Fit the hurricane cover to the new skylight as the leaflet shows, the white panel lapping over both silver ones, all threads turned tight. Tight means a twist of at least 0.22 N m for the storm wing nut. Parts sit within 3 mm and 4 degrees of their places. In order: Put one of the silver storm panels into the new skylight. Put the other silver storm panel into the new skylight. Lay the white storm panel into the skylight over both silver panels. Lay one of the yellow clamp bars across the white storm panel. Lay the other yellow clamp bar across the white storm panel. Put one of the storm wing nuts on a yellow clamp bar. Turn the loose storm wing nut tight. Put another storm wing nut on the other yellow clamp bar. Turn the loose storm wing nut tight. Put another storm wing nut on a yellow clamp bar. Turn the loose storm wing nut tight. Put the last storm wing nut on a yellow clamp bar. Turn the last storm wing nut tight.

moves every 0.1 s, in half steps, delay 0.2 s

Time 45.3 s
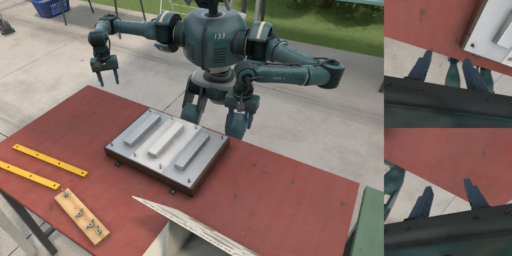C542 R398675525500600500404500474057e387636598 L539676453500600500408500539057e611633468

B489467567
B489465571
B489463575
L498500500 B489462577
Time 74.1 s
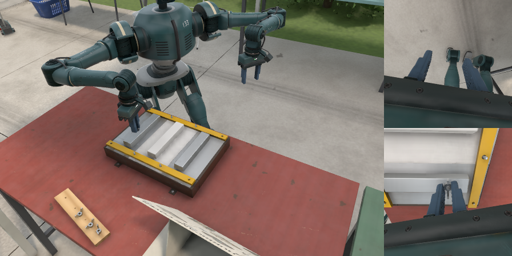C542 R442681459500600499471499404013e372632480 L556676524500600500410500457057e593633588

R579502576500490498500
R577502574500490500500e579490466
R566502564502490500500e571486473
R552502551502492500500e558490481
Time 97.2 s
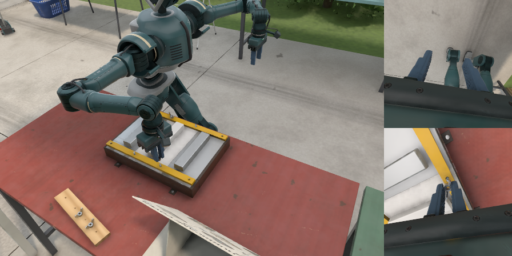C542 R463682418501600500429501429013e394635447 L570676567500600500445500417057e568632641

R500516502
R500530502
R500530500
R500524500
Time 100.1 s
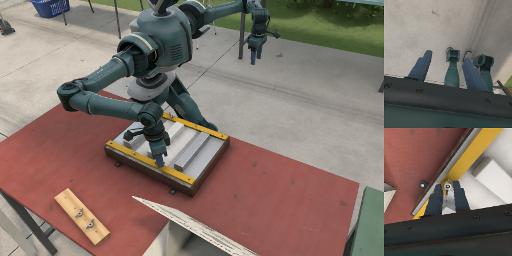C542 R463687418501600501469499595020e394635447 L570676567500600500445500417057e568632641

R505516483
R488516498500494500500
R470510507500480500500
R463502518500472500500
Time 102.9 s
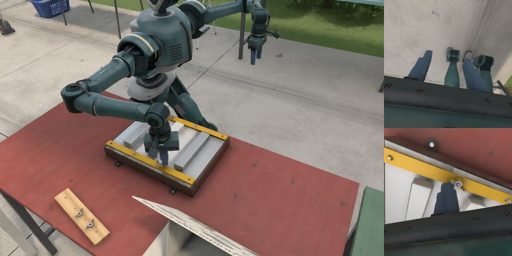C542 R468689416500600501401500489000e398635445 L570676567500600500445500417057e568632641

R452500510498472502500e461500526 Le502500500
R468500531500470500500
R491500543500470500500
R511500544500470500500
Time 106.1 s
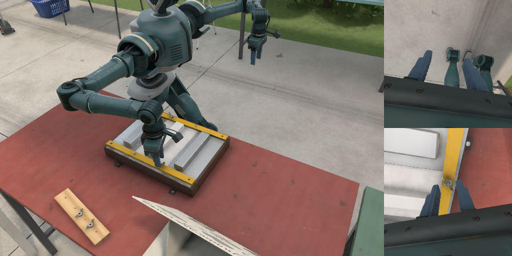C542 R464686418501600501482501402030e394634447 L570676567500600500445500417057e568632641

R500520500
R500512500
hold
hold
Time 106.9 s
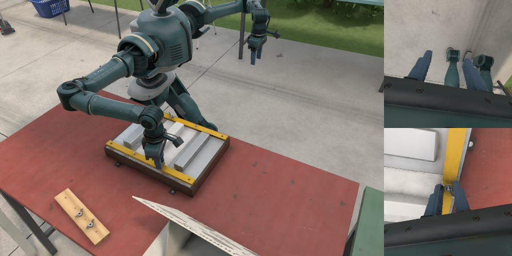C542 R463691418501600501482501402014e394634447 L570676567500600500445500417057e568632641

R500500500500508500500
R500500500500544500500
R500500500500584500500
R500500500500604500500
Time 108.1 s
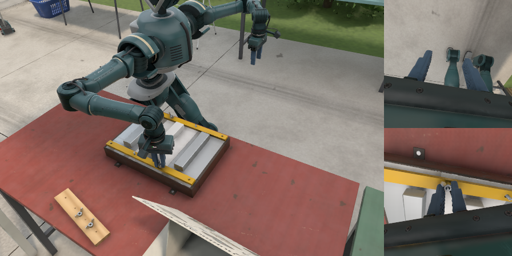C542 R463691418501600501402500521013e394634447 L570676567500600500445500417057e568633641

R500498500500544500500
R500498500500536500500
R500498500500524502500
R500498500500518502500
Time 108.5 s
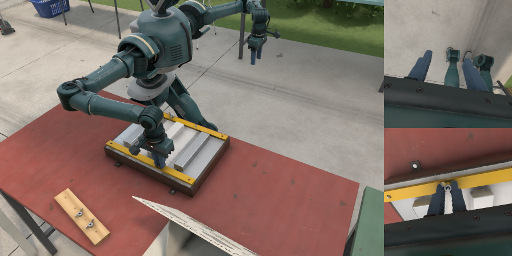C542 R463691418501600501417500555013e394634447 L570676567500600500445500417057e568633641

R500500500500496500500
hold
hold
hold
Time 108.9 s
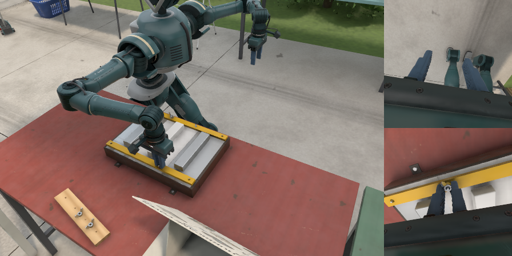C542 R463691418501600501418500557013e394634447 L570676567500600500445500417057e568633641

hold
R500500500500500500513
hold
hold
hold
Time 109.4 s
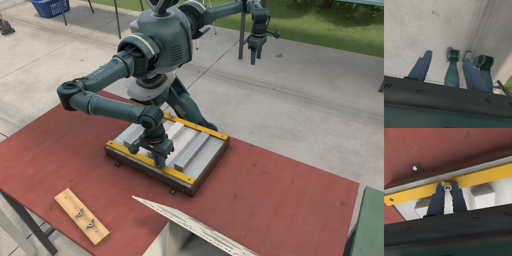C542 R463691418501600501418500557024e394634447 L570676567500600500445500417057e568633641

hold
hold
R500476500
R495454495500500500510
R474450475500498500500
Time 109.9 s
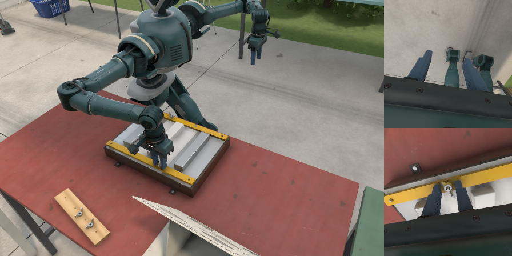C542 R463689418501600501417500556026e394634447 L570676567500600500445500417057e568633641

R449462453
R434478436500498500500
R428494431500496500500
R425502429500496500500
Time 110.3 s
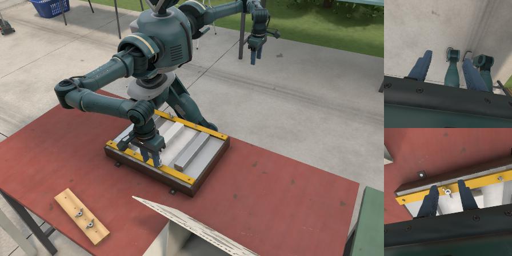C542 R454681409501600501417500555036e391633450 L570676567500600500445500417057e568633641

R423504428498496500500
R424502431498496500500
R424502431498496500500e505506493
R425502429500496500500e514510488
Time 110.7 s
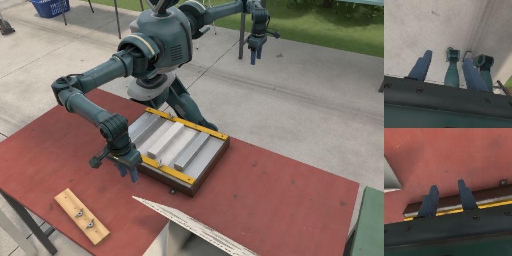C542 R439681395502600501415501553036e389632451 L570676567500600500445500417057e568633641

R427504429500496502500e523506484
R428510431498496502500e526508480
R432520434
R442542446498498500500
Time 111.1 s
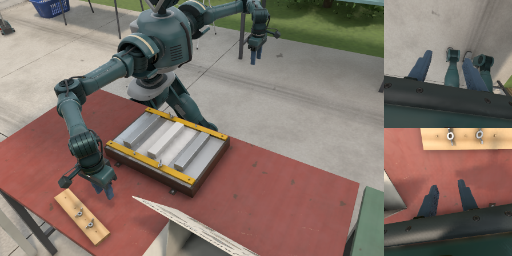C542 R423682380502600501414501550036e392633449 L570676567500600500445500417057e568633641

R456560458
R474562475498498502500
R490552488
R499530496
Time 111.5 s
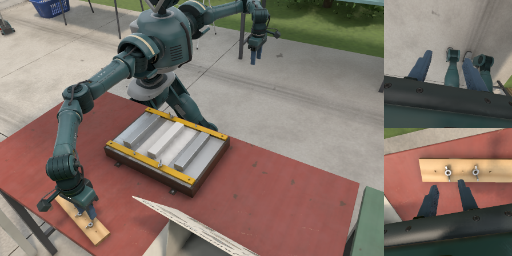C542 R412692369503600500413502549036e399636444 L570676567500600500445500417057e568633641

hold
hold
hold
R500512500500498500485
R498524500
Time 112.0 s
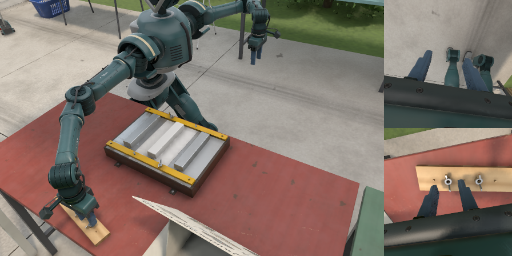C542 R411697368502600500413502549036e401637443 L570676567500600500445500417057e568633641

R498528500
R500524500
R502516500
hold
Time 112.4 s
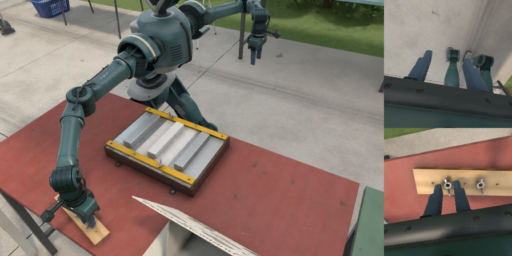C542 R411701368502600500412502548021e402637443 L570676567500600500445500417057e568633641

hold
R500498500502500500479
hold
hold
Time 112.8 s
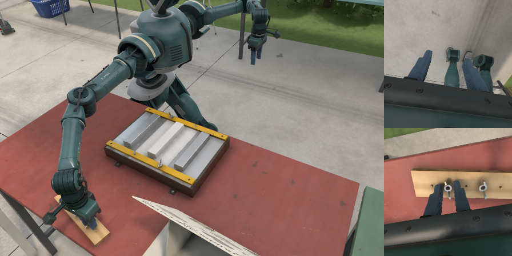C542 R411703368502600500412502548021e402638442 L570676567500600500445500417057e568633641

hold
hold
hold
R500476500
R500448500
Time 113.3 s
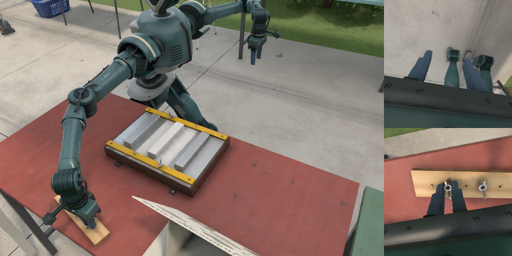C542 R411703368502600501412502548014e403638442 L570676567500600500445500417057e568633641

R502422502
R505410507500496500500
R513418529500484500500
R523438557500472500500
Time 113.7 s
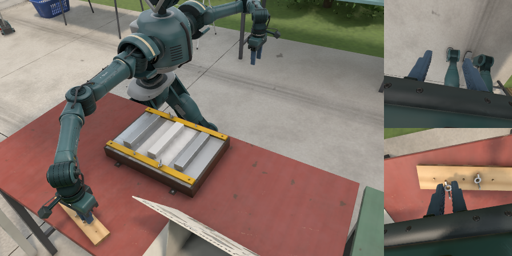C542 R411691369502600500412502547014e400636443 L570676567500600500445500417057e568633641

R532466578500460500500
R537492591500454500500e433490552
R540506598502452500500
R542508600502450498500
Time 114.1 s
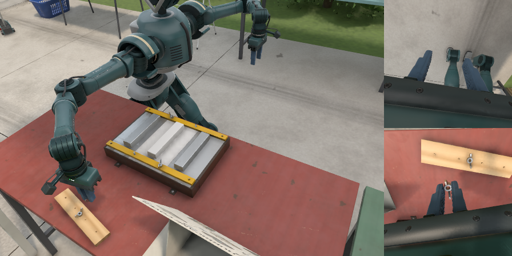C542 R416679382501600499403501525014e387632453 L570676567500600500445500417057e568633641

R542508600504450499500
R542506598504450499500
R540506598502450500500e472498536
R540506598502450500500e477504531
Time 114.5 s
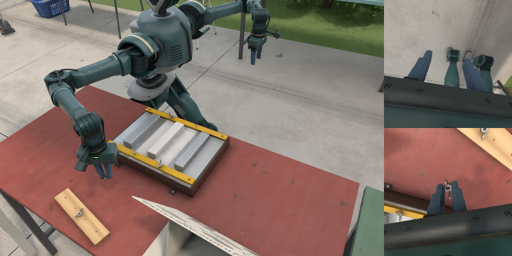C542 R424680400501600499400501494014e379631461 L570676567500600500445500417057e568632641

R540506598502450498500e479504529
R539506594502454498500e484500524
R534506579502462500500e489502514
R525504557502472500500
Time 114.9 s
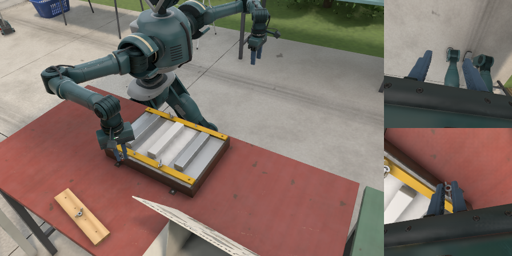C542 R433681421501600499409501458014e373630468 L570676567500600500445500417057e568632641

R513504531502484498500
R504502513
hold
R500500500
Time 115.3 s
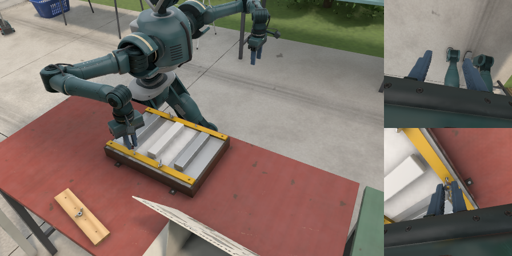C542 R438682434501600500421501439014e372631471 L570676567500600500445500417057e568632641

R500502500
R500516500
R500530500
R500530498
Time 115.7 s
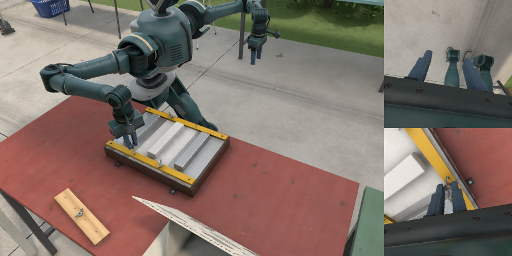C542 R438683434501600500421501439014e372631471 L570676567500600500445500417057e568632641

R500522500
R500516500
R500514500500508502500
R500508500500546502500
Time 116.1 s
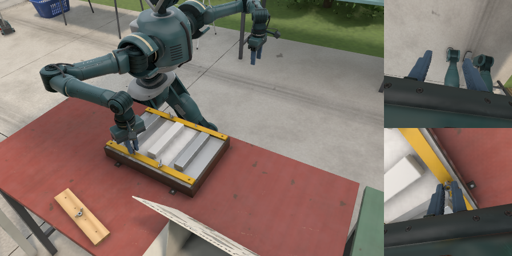C542 R438689434501600500421501439014e372630471 L570676567500600500445500417057e568632641

R500504500500586500500e500502500
R500502500500604500500
R500502500500606500500
R500502500500608500500e500498500
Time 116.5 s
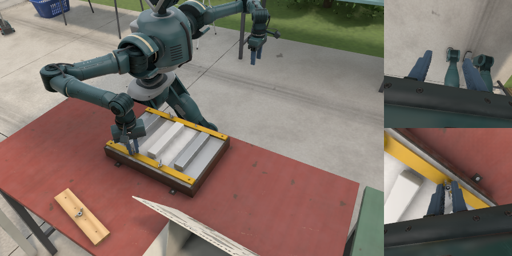C542 R438690434501600500402501479014e372630470 L570676567500600500445500417057e568632641

R500502500500608500500
R500502500500608500500e500498500
R500502500500608500500
R500502500500608500500e500500500
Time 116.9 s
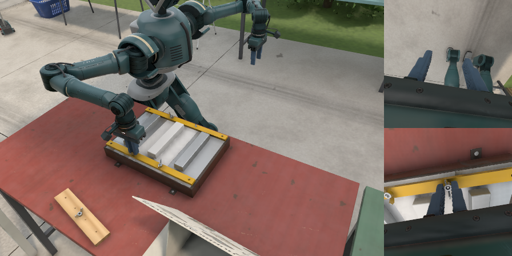C542 R438690434501600500417500556014e372629470 L570676567500600500445500417057e568633641

R500502500500600500500
R500502500500562500500
R500502500500524500500
hold
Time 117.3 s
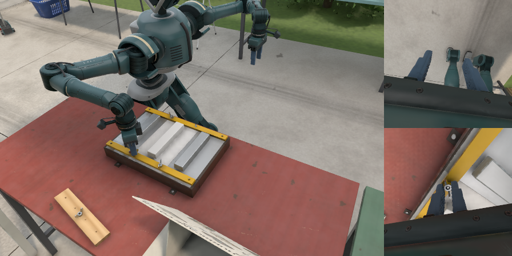C542 R438690434501600501478500597014e372629470 L570676567500600500445500417057e568633641

hold
R500502500500498500510
R500502500500498500506
hold
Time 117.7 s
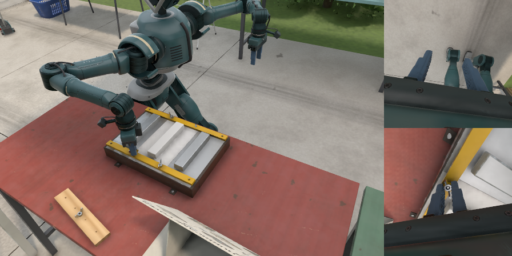C542 R438690434501600501483500598014e372628470 L570676567500600500445500417057e568633641

hold
R500496500
R500482500
R500472498
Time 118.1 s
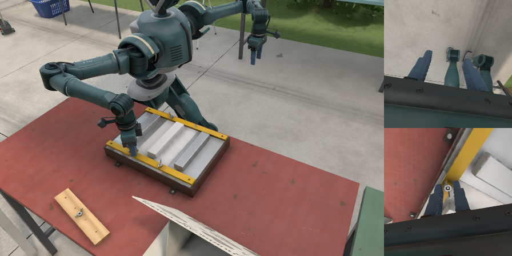C542 R438690434501600501482500598020e372628470 L570676567500600500445500417057e568633641

R505480481
R508496463500500500480e514508476
R505512470e509510483
R497518491500498500500
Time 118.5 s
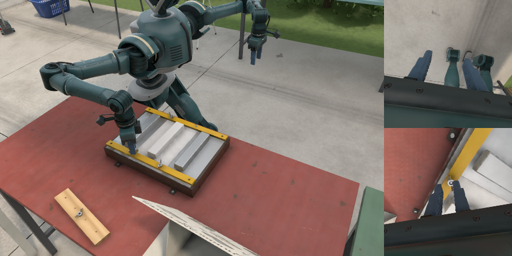C542 R439686430501600501482500598016e374629468 L570676567500600500445500417057e568633641

R479512507498486500500
R465504516498470500500
R470500532500464500500
R487500542500464500500
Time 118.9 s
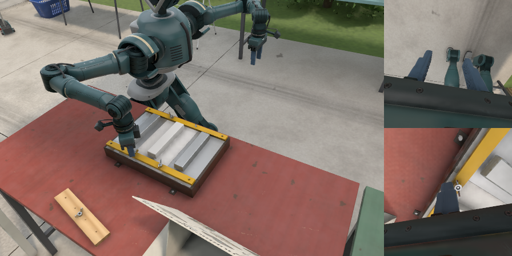C542 R435689430501600500471500596000e372629471 L570676567500600500445500417057e568633641

R507500544502462500500
R529500535500462500500e506506491
R544502515500464500500e517510468
R548500494502464498500e526510456
